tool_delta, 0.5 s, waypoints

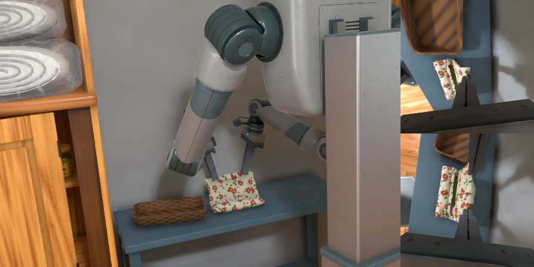R 133 538 1635, -27 96 3, -25 -10 96, 2. L 12 538 1602, 22 96 16, -28 -9 96, 2. Base. Camera 650, -2 22 97, 100 8 0

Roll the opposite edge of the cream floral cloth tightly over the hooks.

R500500499500500500500 L499499499499500500499 B500500500
